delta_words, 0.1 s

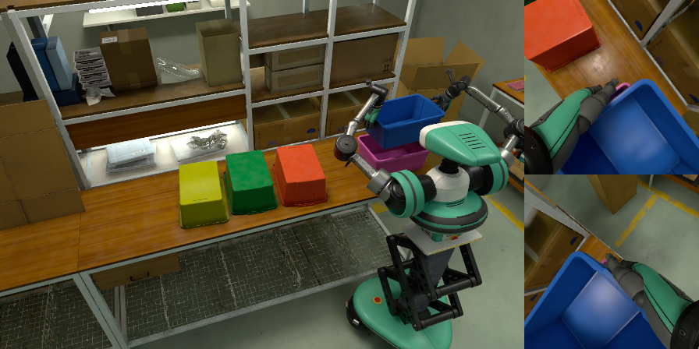R 813 1074 1746, -84 54 0, 47 72 50, 0, tips 63 96 80, 23 70 93, 5 75 98, -13 68 93, -31 61 86. L 554 1082 1673, 64 67 38, 71 -70 4, 0, tips 64 -96 80, 23 -74 98, 5 -78 104, -13 -73 99, -31 -61 86. Base. Camera 1401, -2 65 76, 100 3 0

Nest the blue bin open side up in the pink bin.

R left 5 near 2 tipaway 0t500500500i500500501m500498500r500499500l500500500 L right 3 tipaway 0t500499500i500501501m500502500r500502500l500500500 B500496500
